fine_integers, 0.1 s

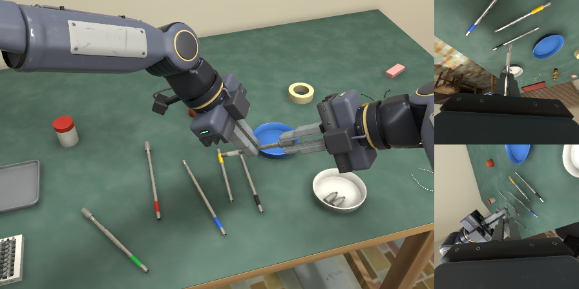R 629 -142 170, 0 85 -53, -31 -51 -80, 11. L 627 -77 138, 17 -52 -84, 98 9 15, 7. Camera 131 -233 655, 65 29 -70, 38 -92 -2
62912,-14228,17011,-21127,3383,1858,1070,62738,-7669,13846,17947,18877,-3638,665

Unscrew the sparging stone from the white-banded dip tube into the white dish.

62935,-14336,17131,-21095,3455,1869,2570,62745,-7509,13750,17959,18926,-3605,0
